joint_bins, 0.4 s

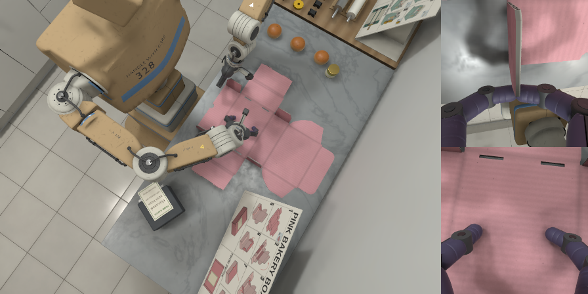R joints 90 10 -93 71 -58 16 151, 447 15 17, -4 54 -84, 100 7 0, 69, tips 0 -44 145, 0 42 145. L joints 107 22 -104 118 -65 17 -81, 290 116 33, -17 -17 -97, 4 -99 17, 0, tips 0 9 130, 0 -5 130. Torso joints 453. Base. Camera 533 -279 1068, -10 16 -98, 84 55 0

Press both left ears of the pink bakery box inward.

128 128 128 127 128 129 127 146 128 127 128 128 129 128 140 125 129 106 121 140 111 1 128 128 128 128 127 128 128 128 128 128
